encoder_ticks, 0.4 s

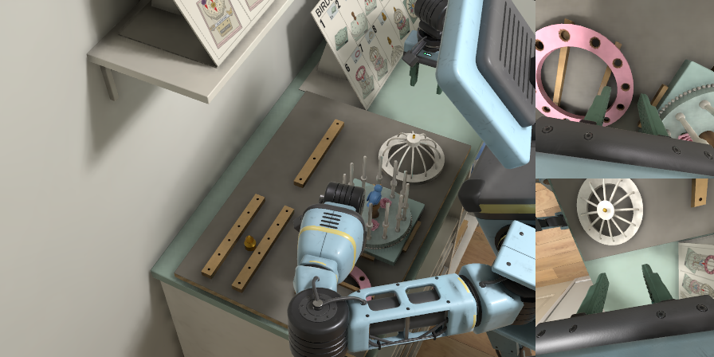R joints 134 58 -89 124 103 -96 -24, 416 -252 978, 0 0 -100, 100 1 0, 52. L joints 126 47 -106 125 87 -78 88, 413 186 841, 0 0 -100, 17 -99 0, 42. Torso joints 365. Base. Camera 41 997 2196, 35 -53 -77, -87 -49 -6
3573,2711,1034,3456,3222,952,1774,52,3478,2577,847,3465,3035,1157,3045,42,365,0,0,2048

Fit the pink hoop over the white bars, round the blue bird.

3573,2711,1034,3456,3222,952,1774,52,3478,2577,847,3465,3035,1156,3045,0,365,0,0,2048
